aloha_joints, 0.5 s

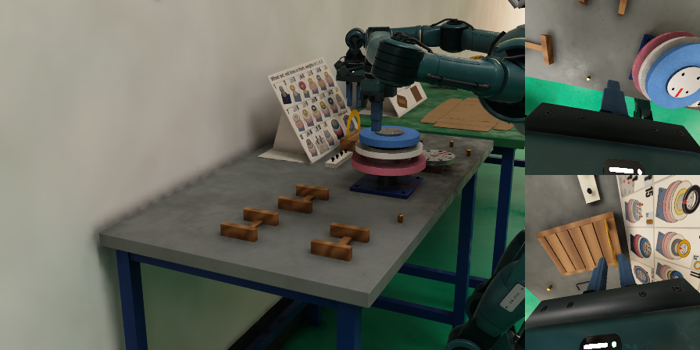R joints 95 29 -99 46 -82 87 -73, 625 -297 149, 1 0 -100, 100 -1 1, 20. L joints 110 53 -99 121 -76 90 68, 374 195 211, 0 0 -100, 0 -100 0, 0. Torso joints 421. Base. Camera -166 1730 620, 47 -83 -31, -88 -48 -3
[1.926, 0.920, -1.728, 2.114, -1.321, 1.574, 1.181, 0.00, 1.653, 0.508, -1.732, 0.803, -1.437, 1.525, -1.270, 0.18, 0.421, 0.000, 0.000, 0.000]

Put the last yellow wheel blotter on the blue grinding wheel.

[1.926, 0.919, -1.728, 2.113, -1.321, 1.574, 1.181, 0.01, 1.621, 0.516, -1.735, 0.822, -1.445, 1.489, -1.260, 0.18, 0.421, 0.000, 0.000, 0.000]
